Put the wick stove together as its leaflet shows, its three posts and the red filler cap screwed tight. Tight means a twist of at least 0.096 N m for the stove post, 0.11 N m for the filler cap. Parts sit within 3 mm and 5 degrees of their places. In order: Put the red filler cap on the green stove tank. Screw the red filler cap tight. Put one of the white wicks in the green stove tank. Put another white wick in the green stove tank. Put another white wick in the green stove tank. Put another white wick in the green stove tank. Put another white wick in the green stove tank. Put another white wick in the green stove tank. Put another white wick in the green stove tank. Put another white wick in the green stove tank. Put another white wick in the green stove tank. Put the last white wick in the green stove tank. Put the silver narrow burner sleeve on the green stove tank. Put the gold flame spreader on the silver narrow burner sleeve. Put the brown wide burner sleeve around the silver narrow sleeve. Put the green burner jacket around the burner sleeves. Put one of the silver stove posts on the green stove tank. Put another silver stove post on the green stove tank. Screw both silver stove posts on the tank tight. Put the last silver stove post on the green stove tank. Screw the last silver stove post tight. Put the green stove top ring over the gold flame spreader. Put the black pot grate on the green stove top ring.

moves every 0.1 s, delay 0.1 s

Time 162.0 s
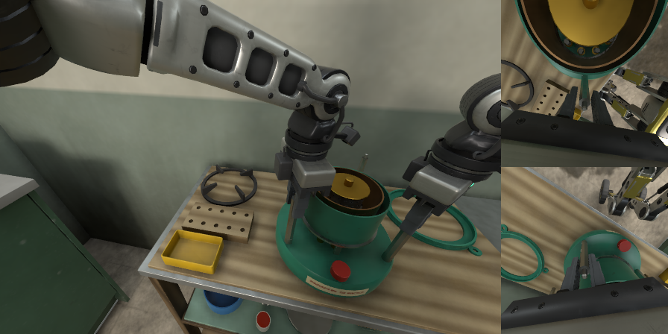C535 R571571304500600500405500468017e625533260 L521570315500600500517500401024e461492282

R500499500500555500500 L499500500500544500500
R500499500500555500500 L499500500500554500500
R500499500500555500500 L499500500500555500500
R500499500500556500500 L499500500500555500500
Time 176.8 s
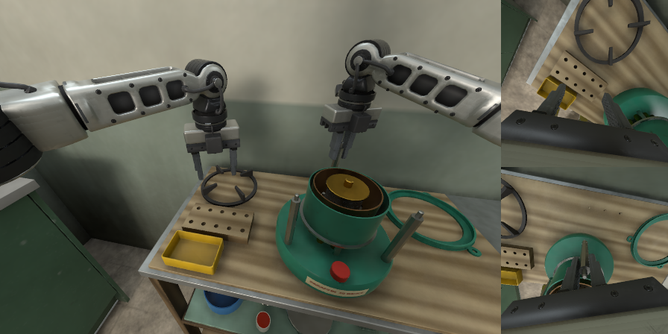C535 R555566353500600500598500518017e599528299 L479571344500600500597500523068e427521294

R501513500
R501509500500500501500
R501505500
hold
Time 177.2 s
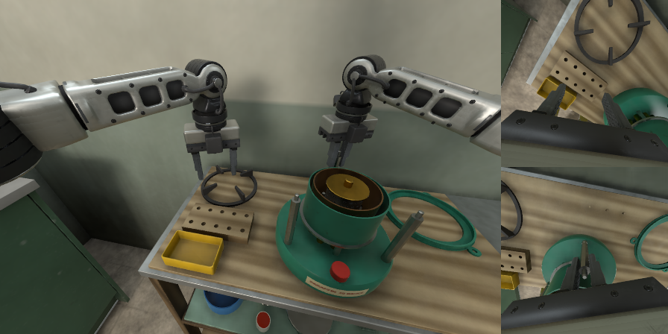C535 R555570353500600500598500518017e600530298 L479571344500600500597500523068e427521294

hold
R500501500500521500500
R500501500499543500500
R500501500499552500500
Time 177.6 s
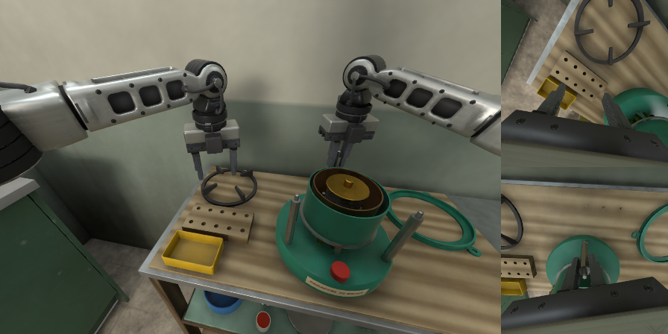C535 R555570353500600500599500488017e600530299 L479571344500600500597500523068e427521294

R500501499500552500500
R500501500500552500500e500497500
R500501500499552500500
R500501500500552500500
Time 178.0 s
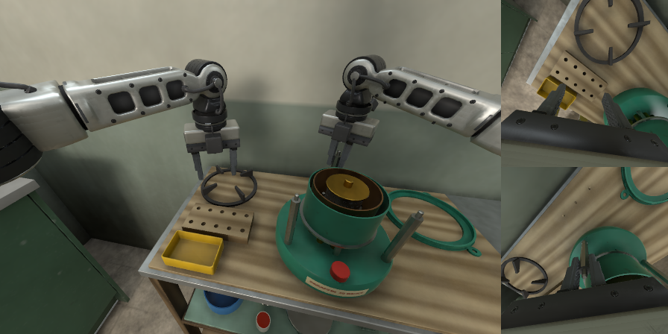C535 R555570353500600500562500422017e600529298 L479571344500600500597500523068e427521294

R500501500500553500500
R500501500500553500500
R499501500500552500500
R499501500500552500500
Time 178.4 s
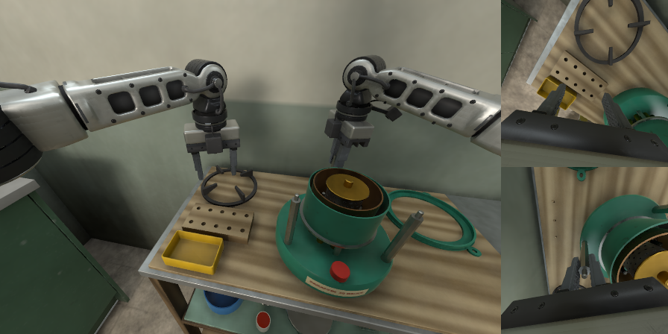C535 R556570353500600500490500401017e600530298 L479571344500600500597500523068e427521294

R499501500500552500500
R500501501500552500500e500498500
R500501501500552500500
R500501501500553500500
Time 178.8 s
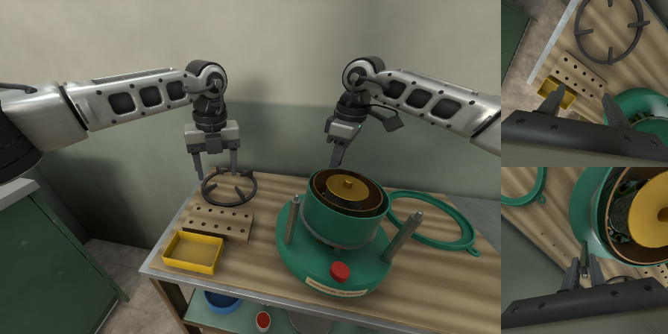C535 R556571353500600500423500436017e600530298 L479571344500600500597500523068e427521294

R500501501500553500500
R500501501500552500500
R500501501500552500500
R500501501500553500500e501497498
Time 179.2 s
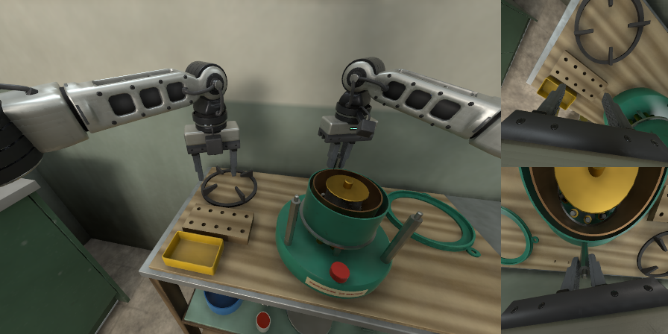C535 R555571353500600500400500508017e600530299 L479571344500600500597500523068e427521294

R500501501500553500500
R500501501500552500500
R500501501500552500500
R500501501500553500500
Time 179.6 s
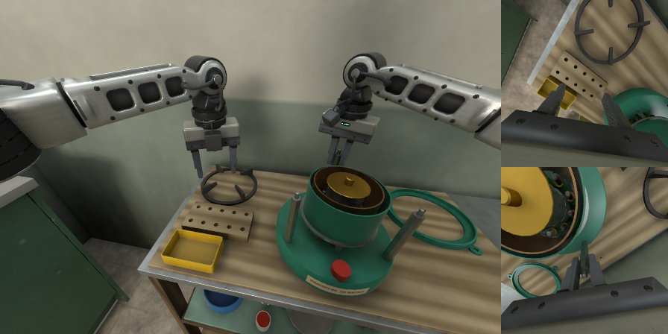C535 R555569353500600500435500576017e600528298 L479569344500600500597500523068e427520294

R501500501500553500500
R501500501500552500500
R501500501500552500500
R501500500500552500500
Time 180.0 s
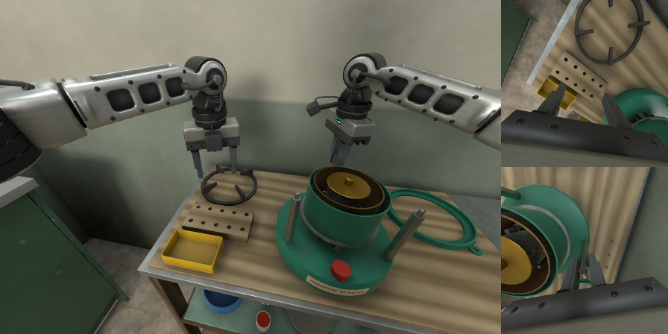C535 R555569353500600500507500600017e600528298 L479569344500600500597500523068e428520294

R501500500500549500500
R501501500500531500500e501497499
R501501500500507500514
R501501500500479500509
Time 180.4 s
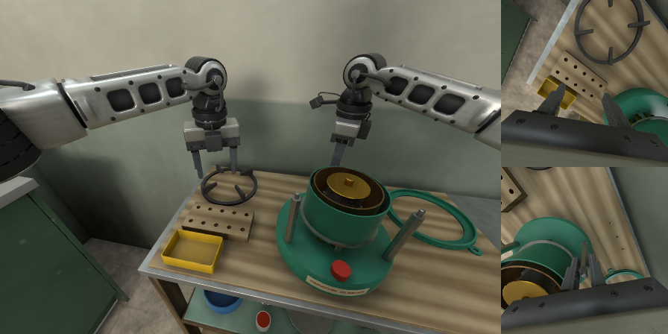C535 R555569353500600500549500587031e600528298 L479570344500600500597500523068e428521294

R500501500500457500500
R499500500500447500500
R499500500500445500500
R500500500500445500500
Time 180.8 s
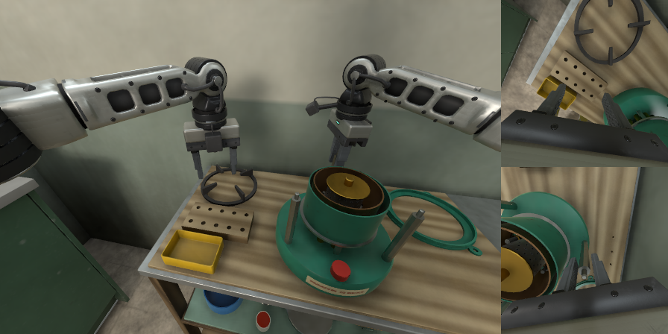C535 R555569353500600500481500598026e600528298 L479570344500600500597500523068e427521294

R500500500500444500500
R500500500500444500500
R500500500500445500500e501497499
R500500500500446501500
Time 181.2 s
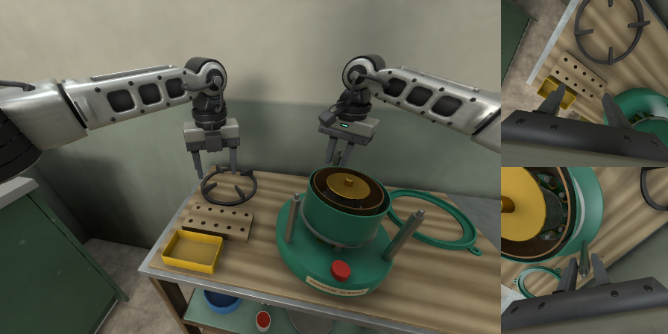C535 R555570353500600499415501553026e600529298 L479570344500600500597500523068e427521294

R500500500500445501500
R500501500500445500500
R500500500501445500500
R500499500501445500500
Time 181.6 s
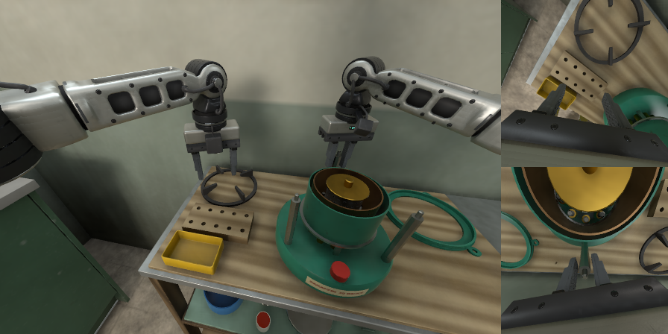C535 R555570353500600500403500474026e600529298 L479571344500600500597500523068e427521294

R500500500500445500500
R500500500500445500500
R500500501500445500500
R500500500500445500500
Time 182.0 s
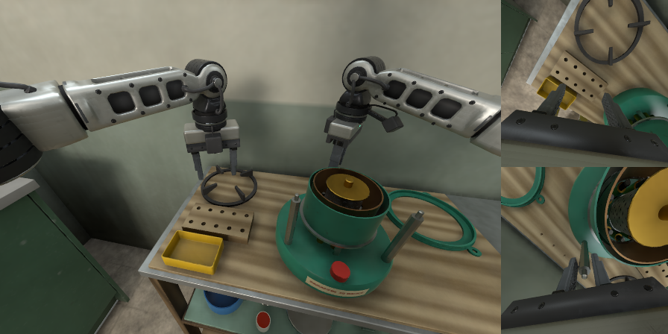C535 R555570353500600500453500412026e600530298 L479571344500600500597500523068e427521294

R500500500500445500500
R500500500500445500500e500497500
R500500500500445500500
R500500500500445500500
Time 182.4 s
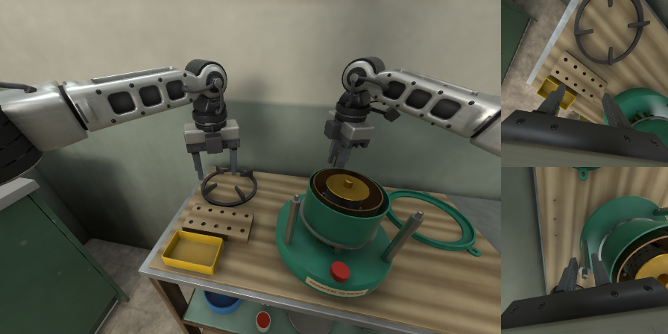C535 R555571353500600500532500405026e600530298 L479571344500600500597500523068e427521294

R500500500500445500500
R500500500500445500500
R500500500500445500500
R500500500500445500500
